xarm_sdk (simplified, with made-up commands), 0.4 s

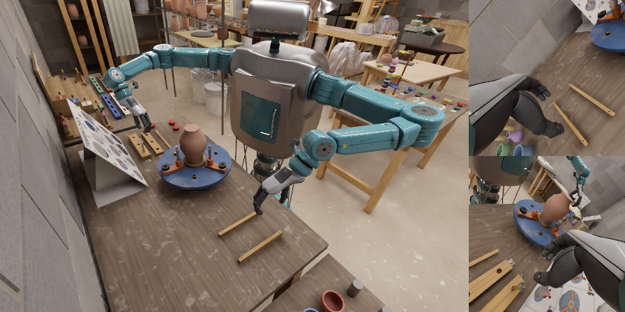R 490 -351 165, -1 1 -100, -2 100 1, 36, tips 15 22 124, 24 73 125, 7 72 125. L 477 300 172, 0 -1 -100, -92 39 0, 64, tips 15 -7 124, 24 -86 126, 6 -86 126. Base. Camera 910 509 706, -61 -50 -61, -65 76 3
right.set_servo_cartesian([489.6, -351.1, 165.2, 179.5, -0.3, -179.0])
right.set_gripper_position(318)
right.move_thumb(15.0, 21.6, 124.2)
right.move_index(23.9, 72.5, 125.4)
right.move_middle(6.8, 72.4, 124.9)
left.set_servo_cartesian([476.8, 300.1, 172.3, -179.9, -0.6, -113.0])
left.set_gripper_position(568)
left.move_thumb(15.0, -7.0, 124.5)
left.move_index(24.0, -86.0, 125.5)
left.move_middle(6.0, -86.2, 125.5)
base.move(0.0, 0.0, 0.0)

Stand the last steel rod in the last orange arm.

right.set_servo_cartesian([497.2, -379.7, 129.8, 180.0, 0.0, -172.7])
right.set_gripper_position(319)
right.move_thumb(15.1, 21.4, 124.3)
left.set_servo_cartesian([476.9, 300.1, 172.1, -179.9, -0.6, -113.0])
left.set_gripper_position(565)
left.move_thumb(14.8, -7.6, 124.5)
left.move_index(24.0, -86.2, 125.6)
left.move_middle(6.0, -86.7, 125.5)
